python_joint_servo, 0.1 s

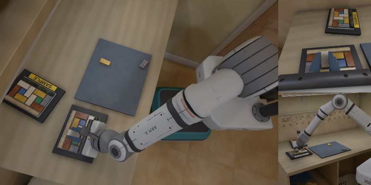R joints -31 45 96 -92 35 -54, 716 249 57, 75 -21 -63, -27 -96 0, 20. Torso joints 499. Camera 592 313 733, -16 -32 -94, -99 1 16
arm.servo_j([-0.545, 0.793, 1.674, -1.607, 0.607, -0.936])
arm.gripper.move(0.020)
torso.move(0.499)

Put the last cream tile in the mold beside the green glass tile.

arm.servo_j([-0.545, 0.806, 1.672, -1.619, 0.607, -0.920])
arm.gripper.move(0.016)
